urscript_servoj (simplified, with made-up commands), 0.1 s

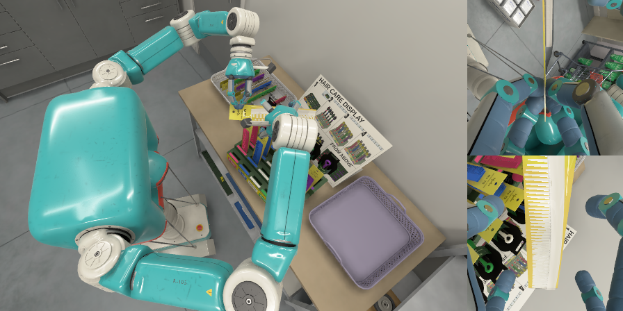R joints 97 47 -57 89 109 -65 37, 500 -9 472, 21 68 -70, 80 29 52, 88, tips 0 -51 123, 50 0 123, 0 51 123, -50 0 123. L joints 85 52 -45 95 -53 81 10, 411 71 454, -18 -69 -70, 57 -65 50, 0, tips 0 6 122, 6 0 122, 0 -6 122, -6 0 123. Torso joints 509. Base. Camera 276 -353 981, 14 44 -89, 97 -23 4
right: servoj([1.6993, 0.8218, -1.0004, 1.5486, 1.9042, -1.1366, 0.6423])
right: rq_move(77)
right: set_thumb([0.000, -0.051, 0.123])
right: set_index([0.050, 0.000, 0.123])
right: set_middle([0.000, 0.051, 0.123])
right: set_ring([-0.050, 0.000, 0.123])
left: servoj([1.4879, 0.9110, -0.7778, 1.6618, -0.9284, 1.4147, 0.1743])
left: rq_move(255)
left: set_thumb([0.000, 0.006, 0.122])
left: set_index([0.006, 0.000, 0.122])
left: set_middle([0.000, -0.006, 0.122])
left: set_ring([-0.006, 0.000, 0.123])
set_torso([0.509])
set_base([0.000, 0.000, 0.0000])

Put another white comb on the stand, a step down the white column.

right: servoj([1.6998, 0.8036, -1.0095, 1.5433, 1.8930, -1.1282, 0.6570])
right: rq_move(76)
right: set_index([0.051, 0.000, 0.123])
right: set_ring([-0.051, 0.000, 0.123])
left: servoj([1.4872, 0.9118, -0.7774, 1.6619, -0.9287, 1.4145, 0.1730])
left: set_thumb([0.000, -0.014, 0.108])
left: set_index([-0.023, 0.000, 0.098])
left: set_middle([0.000, 0.021, 0.100])
left: set_ring([0.023, 0.000, 0.099])
